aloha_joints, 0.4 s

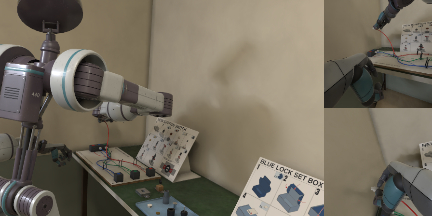R joints 88 17 -98 96 9 -65 150, 769 207 1014, 42 66 -63, 87 -48 7, 1, tips 24 42 134, 27 71 136, 9 56 78. L joints -15 33 1 123 41 -31 22, 467 248 810, 27 -50 -82, -96 -10 -26, 10, tips 24 -37 134, 26 -79 136, 9 -54 93. Torso joints 540. Base. Camera -975 -980 1481, 90 41 -17, 42 -91 6
[-0.267, 0.573, 0.021, 2.138, 0.717, -0.541, 0.384, 0.08, 0.024, -0.037, 0.134, 0.026, -0.079, 0.136, 0.009, -0.054, 0.093, 1.531, 0.297, -1.716, 1.683, 0.154, -1.127, 2.618, 0.01, 0.024, 0.042, 0.134, 0.027, 0.071, 0.136, 0.009, 0.056, 0.078, 0.540, 0.000, 0.000, 0.000]

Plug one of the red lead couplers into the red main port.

[-0.267, 0.573, 0.022, 2.139, 0.719, -0.540, 0.384, 0.08, 0.023, -0.037, 0.133, 0.026, -0.079, 0.135, 0.009, -0.054, 0.093, 1.427, 0.252, -1.678, 1.582, 0.035, -1.138, 2.636, 0.00, 0.026, 0.054, 0.128, 0.029, 0.059, 0.130, 0.009, 0.056, 0.078, 0.540, 0.000, 0.000, 0.000]
